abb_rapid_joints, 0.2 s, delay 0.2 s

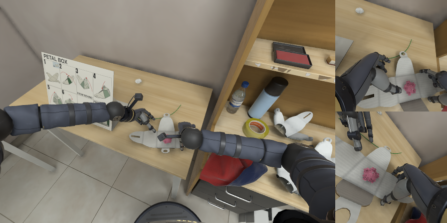R joints 40 34 -79 112 9 -82 81, 459 -87 16, 0 0 -100, 100 -5 0, 61, tips 15 -6 125, 15 94 125, 7 44 65, -10 42 58, -22 41 52. L joints 73 38 -108 94 63 -28 93, 524 46 49, -26 -64 -72, -92 -5 39, 60, tips 15 4 124, 15 -98 125, 6 -44 74, -10 -40 66, -21 -39 60. Torso joints 749. Base. Head -3 52. Camera 126 -5 653, 62 -3 -79, -5 -100 0
T_ROB_R: MoveAbsJ [40.3,33.6,-78.5,112.0,9.4,-81.6,80.9], vmax, fine, tool0;
T_ROB_R: g_MoveTo 60.6;
T_ROB_R: Set_thumb [15.3,-6.2,124.8];
T_ROB_R: Set_index [14.8,94.3,125.3];
T_ROB_R: Set_middle [6.6,44.4,64.5];
T_ROB_R: Set_ring [-10.4,41.8,57.8];
T_ROB_R: Set_little [-21.6,41.3,52.2];
T_ROB_L: MoveAbsJ [73.4,37.6,-108.1,93.8,63.4,-27.8,92.8], vmax, fine, tool0;
T_ROB_L: g_MoveTo 60.3;
T_ROB_L: Set_thumb [15.3,4.4,124.1];
T_ROB_L: Set_index [15.2,-98.3,125.1];
T_ROB_L: Set_middle [6.1,-43.5,74.3];
T_ROB_L: Set_ring [-9.9,-40.2,66.3];
T_ROB_L: Set_little [-21.2,-39.0,59.8];
Set_torso [748.7];
Set_base [0.0,0.0,0.0];
Set_head [-2.9,51.9];

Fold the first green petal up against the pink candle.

T_ROB_R: MoveAbsJ [40.3,33.5,-78.5,112.0,9.3,-81.6,81.0], vmax, fine, tool0;
T_ROB_R: g_MoveTo 45.3;
T_ROB_R: Set_thumb [14.3,0.8,125.8];
T_ROB_R: Set_index [15.0,88.0,126.9];
T_ROB_R: Set_middle [6.6,44.5,64.5];
T_ROB_R: Set_ring [-10.2,41.7,58.0];
T_ROB_R: Set_little [-21.0,41.3,52.0];
T_ROB_L: MoveAbsJ [72.7,36.9,-108.0,92.9,63.6,-27.6,92.5], vmax, fine, tool0;
T_ROB_L: Set_thumb [15.4,4.4,124.2];
T_ROB_L: Set_index [15.3,-97.6,125.1];
T_ROB_L: Set_middle [6.1,-43.6,73.4];
T_ROB_L: Set_little [-21.0,-39.1,59.9];
Set_head [-3.0,51.8];
